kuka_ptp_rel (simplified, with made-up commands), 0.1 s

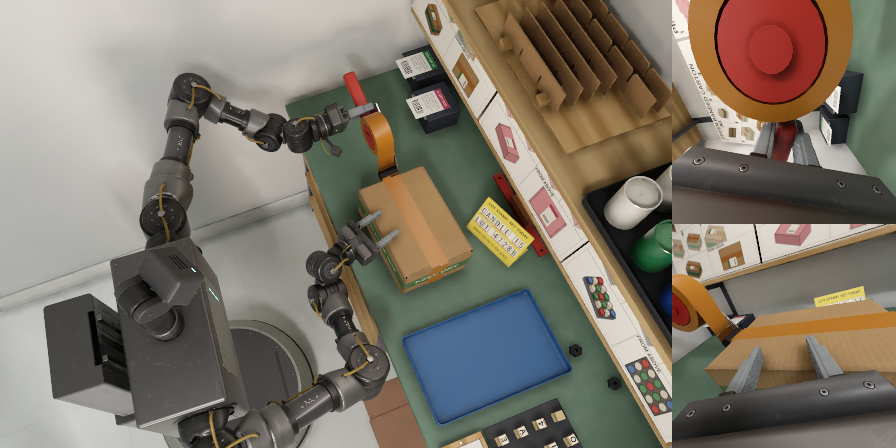R joints 69 -9 -108 89 58 -73 44, 588 180 146, 92 35 -14, 36 -93 0, 60. L joints 82 75 -109 111 34 -38 146, 645 494 219, 99 11 0, -3 33 -94, 22. Torso joints 609. Base. Camera 312 -372 1535, 10 39 -91, 95 -30 -3

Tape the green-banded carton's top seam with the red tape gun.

L: PTP_REL {A1 -2.18, A2 -0.57, A3 -0.04, A4 -1.48, A5 2.23, A6 1.10, A7 3.61}
L: GRIP(0.2)
